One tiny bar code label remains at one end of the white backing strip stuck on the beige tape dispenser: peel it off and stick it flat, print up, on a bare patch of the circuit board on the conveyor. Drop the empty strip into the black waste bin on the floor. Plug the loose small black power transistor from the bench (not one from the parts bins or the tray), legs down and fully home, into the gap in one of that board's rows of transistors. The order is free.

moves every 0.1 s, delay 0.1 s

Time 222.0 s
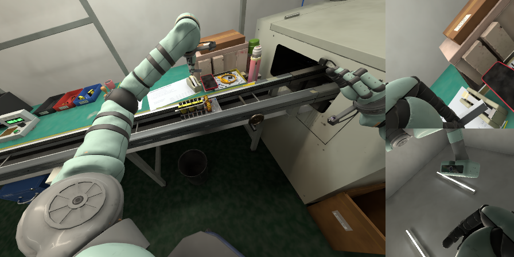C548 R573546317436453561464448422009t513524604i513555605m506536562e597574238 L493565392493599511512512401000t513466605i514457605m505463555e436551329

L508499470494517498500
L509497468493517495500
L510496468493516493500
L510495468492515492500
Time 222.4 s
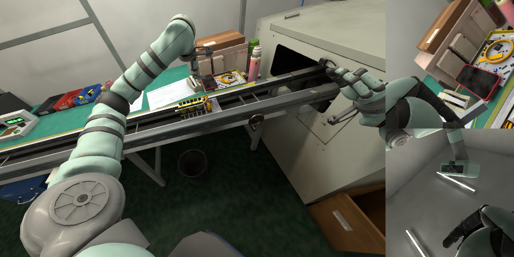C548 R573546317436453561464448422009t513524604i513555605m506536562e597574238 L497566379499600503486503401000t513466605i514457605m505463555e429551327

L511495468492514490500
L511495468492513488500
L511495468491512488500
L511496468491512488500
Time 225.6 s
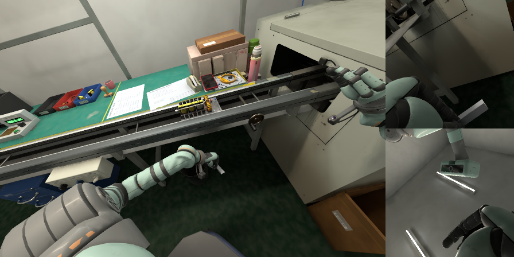C548 R573546317436453561464448422009t513524604i513555605m506536562e597574238 L503657319513598488423502436000t513466605i514457605m505463555e413614276

L494547511509496502500
L490545515509496503500
L486542519509495503500
L482538523510495503500
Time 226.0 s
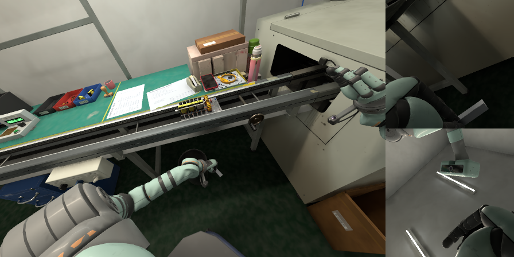C548 R573546317436453561464448422009t513524604i513555605m506536562e597574238 L500676324510600499426507433000t513466605i514457605m505463555e417617271

L477534526510495504500
L474530528510494504500
L471526530510494504500
L468523531510494505500
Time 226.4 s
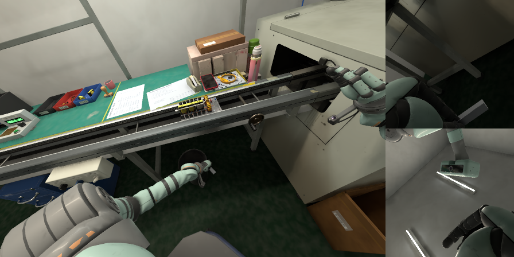C548 R573546317436453561464448422009t513524604i513555605m506536562e597574238 L489694336503599516431513429000t513466605i514457605m505463555e423620269

L466519533510494505500
L465516533510495505500
L464513533509495505500t502493498i501505498
L463511533509495506500
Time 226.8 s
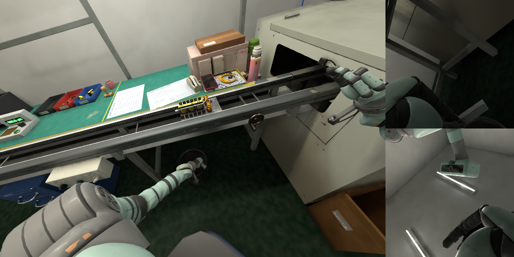C548 R573546317436453561464448422009t513524604i513555605m506536562e597574238 L474704351494595529435519426000t513466605i514458605m505463555e430622273

L465509531509495506500
L470506525507495504500
L479502518505496503500i500503499
L490499509
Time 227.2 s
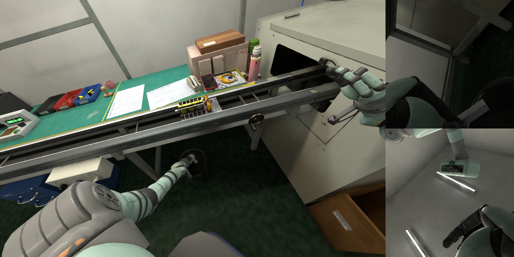C548 R573546317436453561464448422009t513524604i513555605m506536562e597574238 L460708363486591539438522425000t513467605i514459605m505463555e438621279

hold
hold
hold
hold
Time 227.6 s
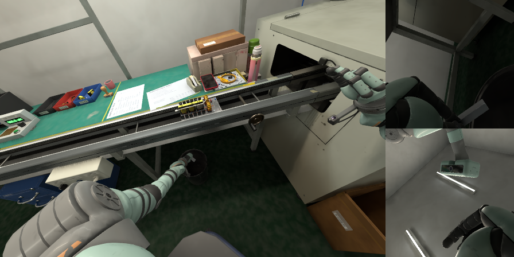C548 R573546317436453561464448422009t513524604i513555605m506536562e597574238 L458709364484590540438523425000t513467605i514458605m505463555e439621280

hold
L500496501
hold
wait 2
Lt501496499i500502500
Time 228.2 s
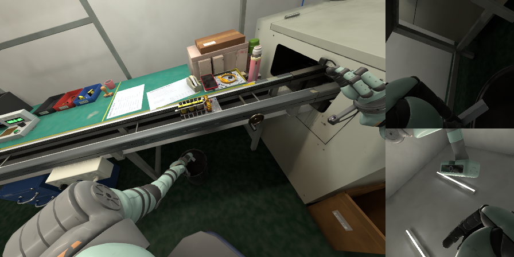C548 R573546317436453561464448422009t513524604i513555605m506536562e597574238 L458708364484590540439523424000t513467605i514458605m505463555e439621280

Lt500499500i500501500
Lt500501500i500499500
Lt500502500i500499500
Lt500503500i500498501
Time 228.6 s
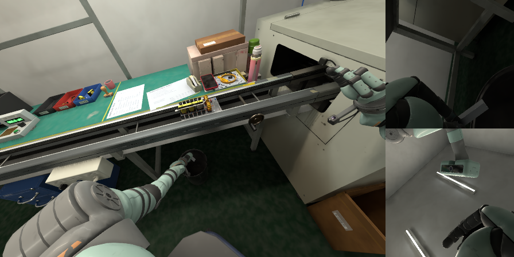C548 R573546317436453561464448422009t513524604i513555605m506536562e597574238 L458708364484590540439523424000t513468605i514457605m505463555e439621280

Lt500503500
Lt500507500i499492500m500501502
Lt500511499i499487499m500501504
Lt500515499i499483499m500500505
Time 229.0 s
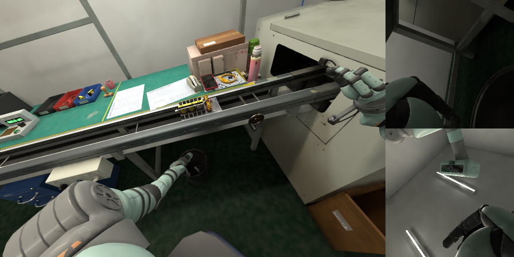C548 R573546317436453561464448422009t513524604i513555605m506536562e597574238 L458708364484590540439523424002t513473605i514452606m505463556e439621280

Li499486500m500500502
Lt500506500m500500502
Lm500500502
hold
Lm500500502
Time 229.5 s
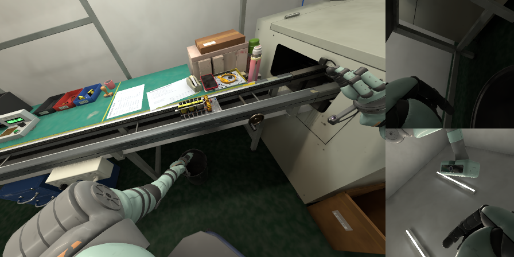C548 R573546317436453561464448422009t513524604i513555605m506536562e597574238 L458708364484590540439523424022t513485605i513436606m505463562e439621280

hold
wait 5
L500500496493499502500
L501503493487498504500
L501504492485498504500
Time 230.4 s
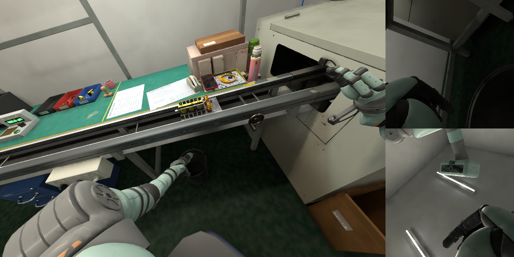C548 R573546317436453561464448422009t513524604i513555605m506536562e597574238 L458709363482592533439516422022t513485605i513436606m505463562e437621280

L501504491484498504500
L500505490483498505500
L499505490483497505500
L499505491484497505500
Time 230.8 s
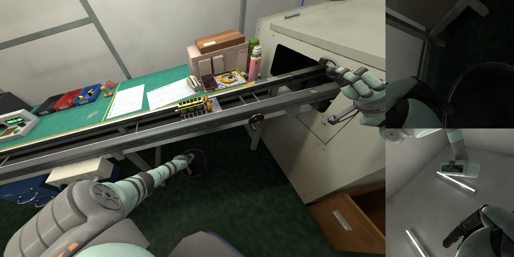C548 R573546317436453561464448422009t513524604i513555605m506536562e597574238 L458713358473596507442490419022t513485605i513436606m505463562e433614292

L500505491484498505500
L500504491484498505500
L501502492485498505500
L501500494491498503500
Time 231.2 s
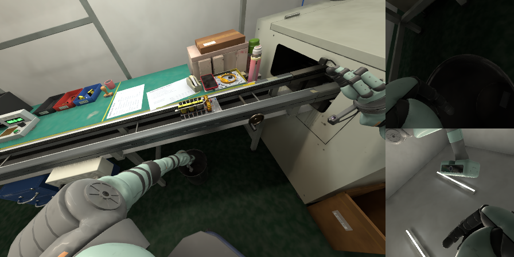C548 R573546317436453561464448422009t513524604i513555605m506536562e597574238 L458716354466592484446466423022t513485605i513436606m505463562e443611300

hold
L501496498
hold
hold
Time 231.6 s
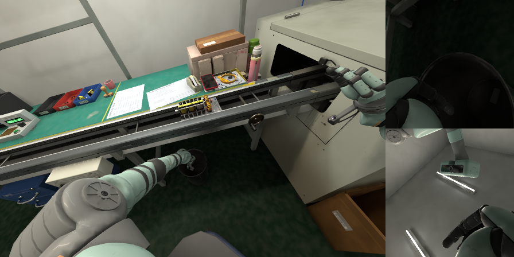C548 R573546317436453561464448422009t513524604i513555605m506536562e597574238 L458716354465592481447464423022t513485605i513436606m505463562e445611300

hold
hold
L500497498
L500497497
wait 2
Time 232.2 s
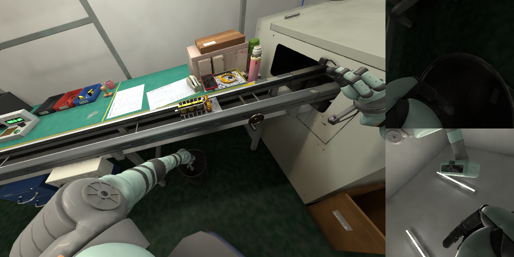C548 R573546317436453561464448422009t513524604i513555605m506536562e597574238 L458716353465592481447464423022t513485605i513436606m505463562e444611300

hold
L509492483499500500500t500505500i500495500
L518487467t500511500i500490500
L521484460t500512500i500489500
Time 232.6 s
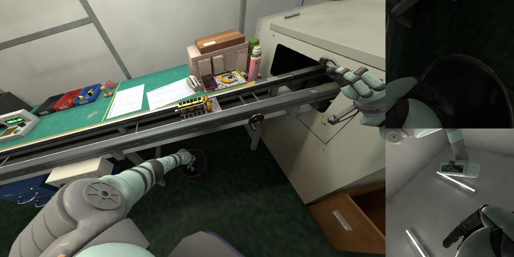C548 R573546317436453561464448422009t513524604i513555605m506536562e597574238 L461715349465592480447463423026t513487605i512434606m505463563e434611297

L522483460501500499500t500508500
L521480463504500496500
L521476466507501492500
L520473469510501489500
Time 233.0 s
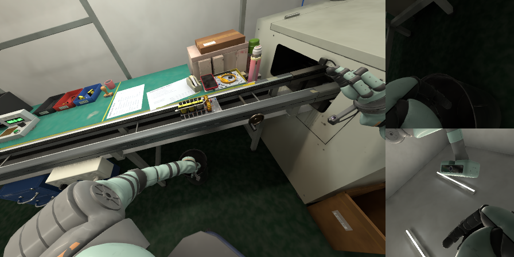C548 R573546317436453561464448422009t513524604i513555605m506536562e597574238 L470707333469594485446469422040t513497605i512425606m505463563e421612288

L518472472511500487500
L517472474512500487500
L517472476512501487500
L515476479511501488500
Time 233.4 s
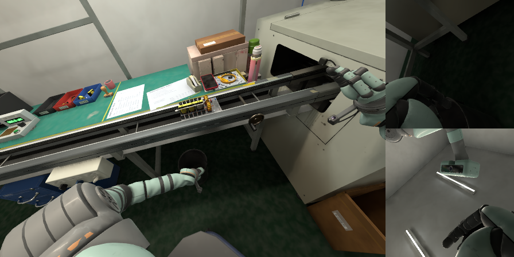C548 R573546317436453561464448422009t513524604i513555605m506536562e597574238 L479695322487599501442493419040t513497605i512424606m505463563e411614273

L511481483509500491500
L506488489506500495500
hold
L501498499500500499500
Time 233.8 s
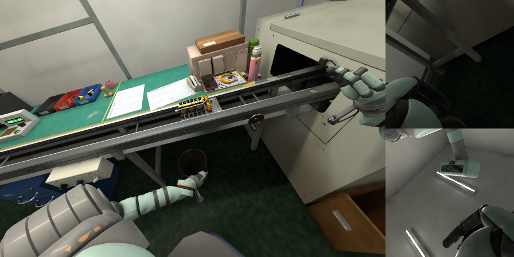C548 R573546317436453561464448422009t513524604i513555605m506536562e597574238 L483689317497599512441508420040t513497605i512424606m505463563e410615264

hold
hold
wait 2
L499499500
L499500500
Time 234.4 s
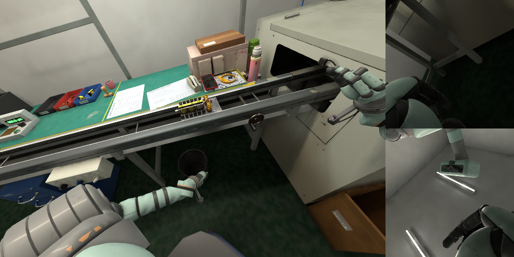C548 R573546317436453561464448422009t513524604i513555605m506536562e597574238 L483689316498599512441509420040t513497605i512424606m505463563e410615264

L500500500
hold
hold
hold
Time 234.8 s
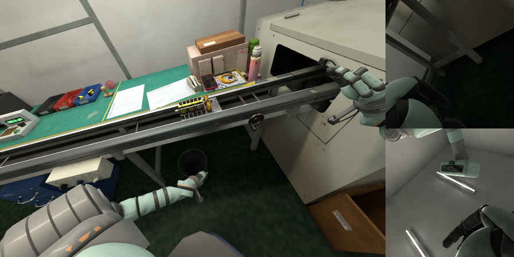C548 R573546317436453561464448422009t513524604i513555605m506536562e597574238 L483689317498599512441509420040t513497605i512424606m505463563e410615264

hold
hold
hold
hold
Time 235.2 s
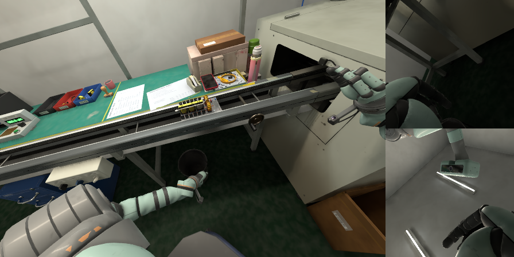C548 R573546317436453561464448422009t513524604i513555605m506536562e597574238 L483689317498599512441509420040t513497605i512424606m505463563e410615264

hold
hold
hold
hold
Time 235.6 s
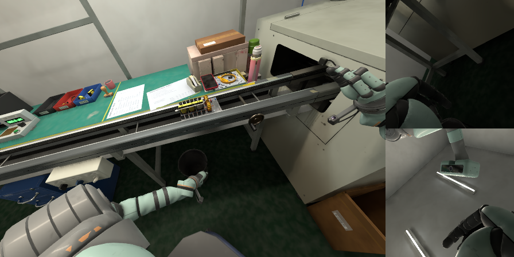C548 R573546317436453561464448422009t513524604i513555605m506536562e597574238 L483689317498599512441509420040t513497605i512424606m505463563e410615264

done
